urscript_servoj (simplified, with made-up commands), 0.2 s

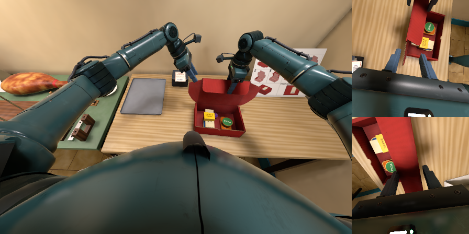R joints 78 26 -75 60 76 -93 -57, 596 -199 210, 1 0 -100, 100 1 1, 56. L joints 76 10 -66 53 94 -76 -53, 598 -22 258, 0 -58 -81, -100 -1 0, 44. Torso joints 467. Base. Head 7 55. Camera 101 9 605, 58 7 -81, 12 -99 0
right: servoj([1.3627, 0.4490, -1.3129, 1.0550, 1.3221, -1.6151, -1.0018])
right: rq_move(124)
left: servoj([1.3252, 0.1832, -1.1582, 0.9208, 1.6491, -1.3201, -0.9322])
left: rq_move(152)
set_torso([0.467])
set_base([0.000, 0.000, 0.0000])
set_head([0.1224, 0.9522])

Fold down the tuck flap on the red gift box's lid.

right: servoj([1.4160, 0.4751, -1.3141, 1.1077, 1.3591, -1.6651, -0.9731])
right: rq_move(125)
left: servoj([1.3250, 0.1839, -1.1582, 0.9222, 1.6489, -1.3198, -0.9316])
set_base([0.000, 0.000, 0.0001])
